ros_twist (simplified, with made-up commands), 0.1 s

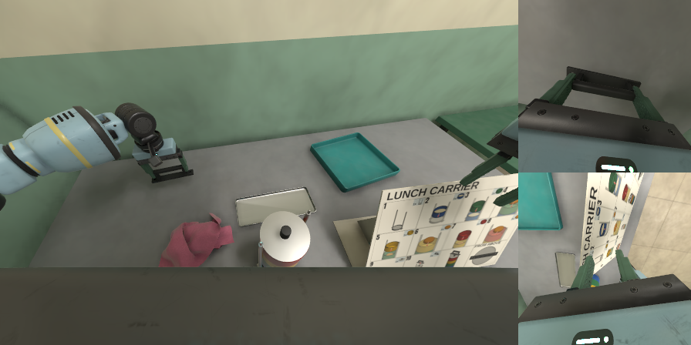R 319 -400 319, 0 0 -100, -83 -55 0, 40. L 534 315 102, 1 0 -100, -27 96 0, 99. Base. Head 0 52. Camera 153 0 574, 62 0 -78, 0 -100 0

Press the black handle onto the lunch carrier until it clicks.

right_twist: {linear: {x: 0.000, y: 0.000, z: 0.000}, angular: {x: 0.00, y: 0.00, z: 0.00}}
right_gripper: {position: 0.040}
left_twist: {linear: {x: -0.121, y: -0.186, z: 0.094}, angular: {x: -0.04, y: 0.01, z: 0.16}}
left_gripper: {position: 0.088}
cmd_vel: {linear: {x: 0.000, y: 0.000}, angular: {z: 0.00}}
head: {pan: 0.00, tilt: 0.00}
